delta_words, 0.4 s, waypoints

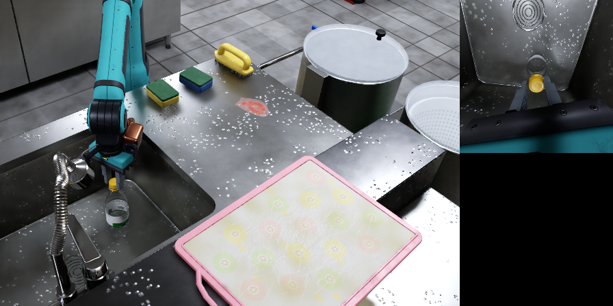R -237 1051 994, 0 100 0, -87 0 50, 30. Camera 1853, 5 68 73, 100 -7 0

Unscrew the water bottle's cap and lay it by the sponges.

R up 31 ccw 1 close 30
